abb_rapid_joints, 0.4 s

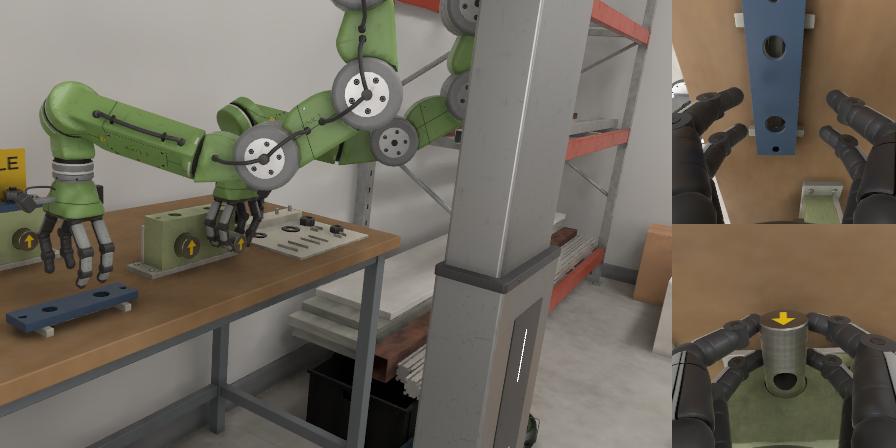R joints -35 -6 48 56 139 121 82, 438 54 48, 1 2 -100, -2 100 2, 33, tips 19 -24 145, 18 24 146, -18 25 146, -18 -24 146. L joints 31 -10 51 62 133 130 -78, 436 414 68, 0 0 -100, 100 0 0, 70, tips 18 44 147, 18 -42 147, -18 -42 147, -18 43 147. Torso joints 827. Base. Camera -428 957 426, 54 -80 -25, -81 -58 9
T_ROB_R: MoveAbsJ [-34.8,-5.6,48.2,56.5,138.9,121.2,82.3], vmax, fine, tool0;
T_ROB_R: g_MoveTo 32.7;
T_ROB_R: Set_thumb [18.5,-24.2,145.4];
T_ROB_R: Set_index [18.4,24.5,145.7];
T_ROB_R: Set_middle [-18.4,24.6,145.7];
T_ROB_R: Set_ring [-18.4,-24.2,145.8];
T_ROB_L: MoveAbsJ [31.4,-9.6,50.8,62.0,133.4,129.6,-77.9], vmax, fine, tool0;
T_ROB_L: g_MoveTo 70.1;
T_ROB_L: Set_thumb [18.4,43.6,147.1];
T_ROB_L: Set_index [18.4,-42.5,146.9];
T_ROB_L: Set_middle [-18.4,-42.5,146.9];
T_ROB_L: Set_ring [-18.4,42.6,146.8];
Set_torso [826.7];
Set_base [0.0,0.0,0.0];

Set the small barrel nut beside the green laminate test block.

T_ROB_R: MoveAbsJ [-33.8,-2.9,47.1,54.7,139.2,120.5,81.8], vmax, fine, tool0;
T_ROB_R: g_MoveTo 17.5;
T_ROB_R: Set_thumb [18.5,-4.2,137.4];
T_ROB_R: Set_index [18.4,-5.5,132.7];
T_ROB_R: Set_middle [-18.4,-5.5,132.7];
T_ROB_R: Set_ring [-18.4,6.8,131.9];
T_ROB_L: MoveAbsJ [31.4,-9.8,50.9,62.2,133.4,129.6,-77.9], vmax, fine, tool0;
T_ROB_L: g_MoveTo 70.3;
T_ROB_L: Set_thumb [18.4,43.4,147.1];
T_ROB_L: Set_index [18.4,-42.8,146.9];
T_ROB_L: Set_middle [-18.4,-42.8,146.9];
T_ROB_L: Set_ring [-18.4,42.9,146.9];
Set_base [0.2,0.0,0.0];
